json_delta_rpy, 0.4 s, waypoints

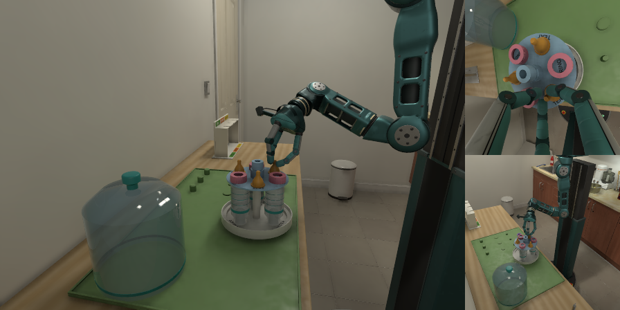R 375 33 187, 34 36 -87, -59 -64 -49, 12, tips 0 -10 151, 14 8 152, -15 9 152. Base. Camera 383 749 421, 14 -94 -30, -99 -15 -1

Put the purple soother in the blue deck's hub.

{"arm": {"position": {"x": 0.1, "y": -0.8, "z": 8.8}, "grip": 0.16, "thumb": {"thumb_x": 0.0, "thumb_y": -10.0, "thumb_z": 1.0}, "index": {"index_x": 3.1, "index_y": 2.2, "index_z": 0.0}, "middle": {"middle_x": -2.9, "middle_y": 1.2, "middle_z": 1.0}}, "base": {"forward": 0.2, "left": 0.0, "turn_left": 0.0}}
